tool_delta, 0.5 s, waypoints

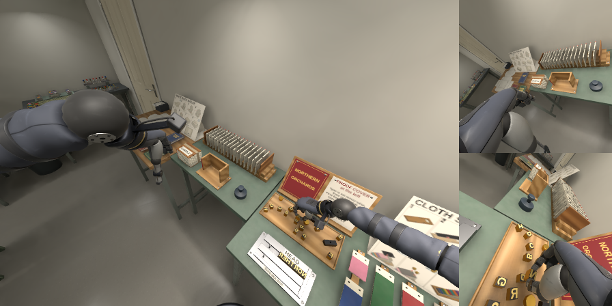R 328 690 359, 0 100 0, -57 1 82, 6, tips 15 32 124, 16 62 125, 7 44 63, -10 41 57, -22 41 51. L -182 297 307, 0 100 0, 10 0 -100, 96, tips 15 12 123, 21 -106 124, 4 -106 125, -13 -107 122, -28 -104 102. Base. Camera 1616, 0 65 76, 100 0 0

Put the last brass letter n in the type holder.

R583485500500500564494t501512497i501489496m500501499r500502499l501500500 L499500499 B501500500
